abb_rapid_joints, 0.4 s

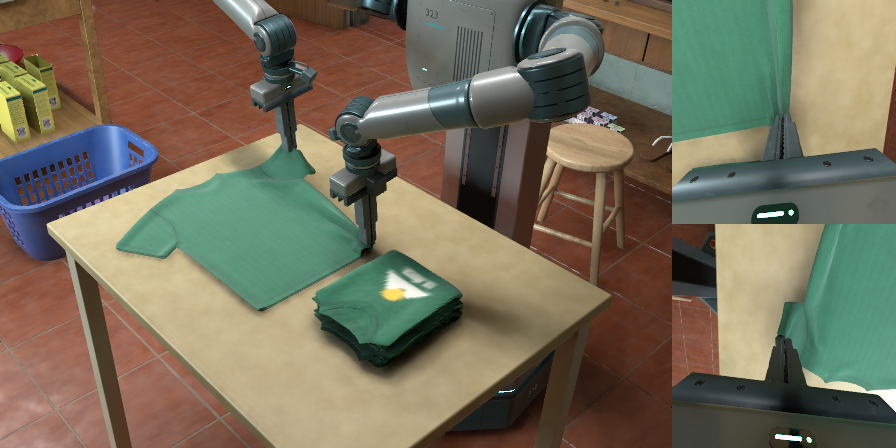R joints 112 45 -116 131 -78 73 -3, 431 -207 80, -11 1 -99, 99 -12 -11, 2. L joints 106 25 -116 108 -76 70 -22, 534 101 34, -11 1 -99, -99 12 11, 2. Torso joints 590. Base. Camera 1534 886 936, -62 -54 -57, -66 75 1
T_ROB_R: MoveAbsJ [112.5,45.3,-115.9,131.0,-77.7,73.1,-3.5], vmax, fine, tool0;
T_ROB_R: g_MoveTo 1.9;
T_ROB_L: MoveAbsJ [105.6,25.4,-116.5,107.8,-75.7,69.6,-21.8], vmax, fine, tool0;
T_ROB_L: g_MoveTo 2.4;
Set_torso [590.3];
Set_base [0.0,0.0,0.0];

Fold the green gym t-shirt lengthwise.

T_ROB_R: MoveAbsJ [111.7,42.4,-113.7,111.8,-63.3,81.6,-21.0], vmax, fine, tool0;
T_ROB_R: g_MoveTo 0.0;
T_ROB_L: MoveAbsJ [103.3,22.4,-114.3,95.4,-65.2,77.8,-32.5], vmax, fine, tool0;
T_ROB_L: g_MoveTo 0.1;
Set_base [-0.1,0.0,0.0];
